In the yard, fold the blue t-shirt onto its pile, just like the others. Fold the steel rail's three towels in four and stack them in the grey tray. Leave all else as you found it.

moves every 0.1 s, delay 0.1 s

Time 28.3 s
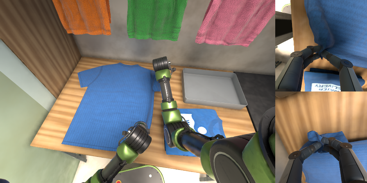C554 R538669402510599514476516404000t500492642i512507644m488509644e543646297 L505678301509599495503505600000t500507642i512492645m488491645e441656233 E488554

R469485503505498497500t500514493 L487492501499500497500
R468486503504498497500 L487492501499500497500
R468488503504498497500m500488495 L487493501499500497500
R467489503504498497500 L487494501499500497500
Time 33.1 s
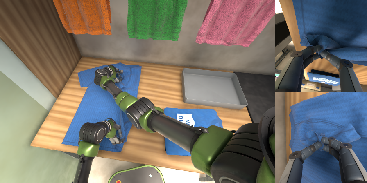C554 R468679413533587537500539408000t500493642i512508644m488508644e504621311 L477681305537592488506511599000t500507642i512492645m488491645e438654213 E488554

R521467496502500504500 L510481497502500504500
R524469495502500504500 L512483497502500504500
R527471495502500505500 L513486497502499504500
R530475495501501505500 L514490497503499505500
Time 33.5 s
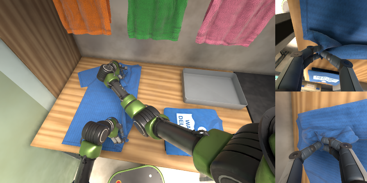C554 R475669412529588539498541409000t500493642i512508644m488508644e510630306 L480676305532594491505508600000t500507642i512492645m488491645e437654216 E488554

R532478494500501505500 L516494497503499505500
R534481494499502505500 L517497497502500505500
R535483494499502505500 L518498497502500505500
R536485495498503505500 L519499497502500505500
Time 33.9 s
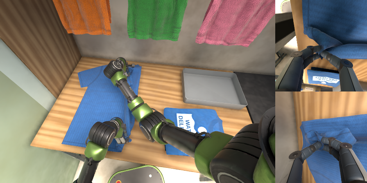C554 R485662410524589538495541409000t500493642i512508644m488508644e517636303 L484674304527596493504506600000t500507642i512492645m488491645e435654218 E488554

R536487495498503505500 L519499496502500505500
R537489494498503505500 L519500496501500505500
R537490494498502505500 L519500496501500505500
R538491494498503504500 L520500496501500505500
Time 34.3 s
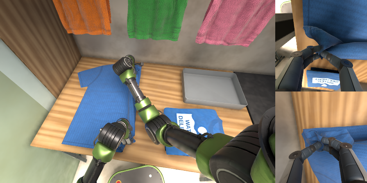C554 R496658408520591536490538408000t500493642i512508644m488508644e524639301 L490674303522598495504504600000t500507642i512492645m488491645e435655222 E488554

R538492494498503504500 L520499496502500505500
R538495494497503505500 L520499496502500505500
R538497494497503505500 L519500496502500505500
R538500495496503506500 L519502496501500505500
